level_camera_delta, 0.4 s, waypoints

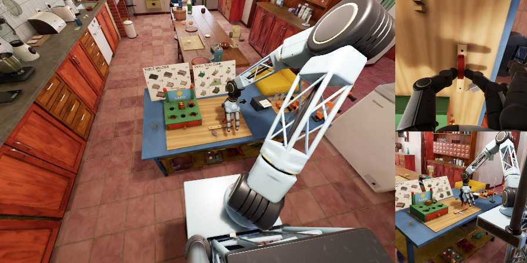R 221 751 646, 1 100 -1, 19 -1 -98, 11, tips 0 -19 175, 30 108 169, 0 15 178, -30 108 170. Base. Camera 860, 0 82 57, 100 0 0

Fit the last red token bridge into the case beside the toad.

R376448533500500500489t500506498i500488507m500490496r500490505 B500500500
